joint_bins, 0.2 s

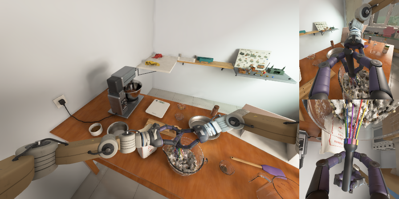R joints 72 37 -103 66 -33 52 -55, 418 -140 202, -14 86 -49, -99 -16 1, 14, tips 0 -15 145, 0 16 146. L joints 51 18 -87 89 2 -2 144, 419 -121 279, 32 -93 -16, -95 -33 2, 14, tips 0 15 145, 0 -16 146. Torso joints 743. Base. Head 1 38. Camera 102 2 726, 79 2 -62, 3 -100 0

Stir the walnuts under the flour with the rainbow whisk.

138 127 113 103 125 157 120 0 128 128 128 128 128 128 135 104 130 104 123 128 133 0 128 128 128 128 128 128 128 128 128 128 128 128
